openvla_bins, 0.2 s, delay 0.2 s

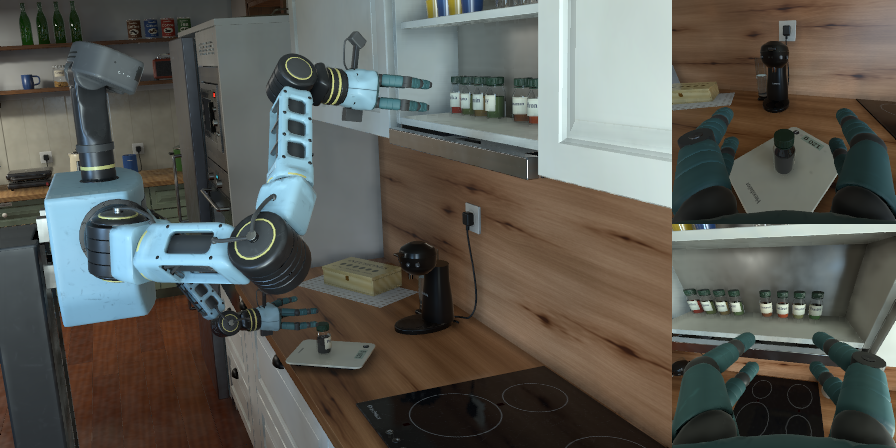R 127 -220 1286, 90 2 45, 44 18 -88, 59, tips 19 -38 131, 19 38 131, -19 37 131, -19 -37 131. L -91 238 2045, 88 -9 47, 48 17 -86, 108, tips 19 63 132, 19 -61 132, -19 -61 132, -19 61 131. Camera 1687, -6 -97 -22

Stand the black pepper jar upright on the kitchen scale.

128 128 128 128 128 128 137 128 128 128 128 128 128 128 128 128 128 128 128 119 118 120 128 128 128 255 128 128 128 128 128 128 128 128 128 128 128 128
